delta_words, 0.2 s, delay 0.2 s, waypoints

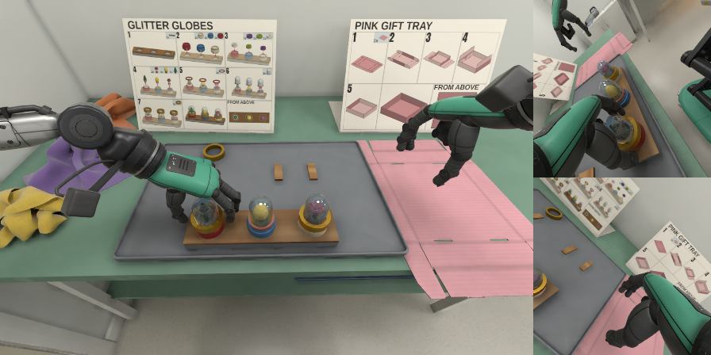R 259 253 274, 0 100 0, -19 0 98, 69, tips 15 5 124, 24 89 125, 6 89 126, -10 40 66, -22 40 59. L -111 350 228, 0 100 0, -99 0 -10, 69, tips 15 -4 125, 23 -89 125, 6 -89 125, -10 -40 66, -21 -40 59. Base. Head 0 35. Camera 418, 0 73 68, 100 0 0

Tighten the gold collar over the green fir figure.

R left 1 down 1 open 1t500500500i500501500m500501500r500499500l500500500 L right 1 up 1 ccw 38 open 1t500500500i500499500m500499500r500500500l500500500 B500500500 E499500
